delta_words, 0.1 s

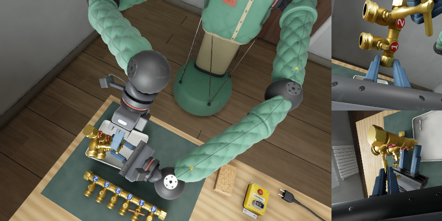R -86 484 158, -37 80 -47, 22 57 79, 6. L -115 581 189, -84 -2 54, 53 -24 81, 28. Camera 767, 7 88 47, 100 -8 0

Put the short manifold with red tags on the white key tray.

R left 2 close 5 L up 1 tipaway 0 close 27
